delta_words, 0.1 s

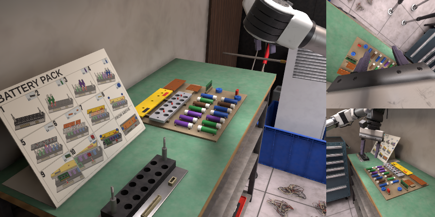R 357 314 1085, 14 99 -7, 39 -12 -91, 63. Base. Camera 557, 0 45 89, 100 0 0

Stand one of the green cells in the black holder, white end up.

R left 43 down 23 near 33 tipnear 7 ccw 24 tipright 2 close 32 B500500500
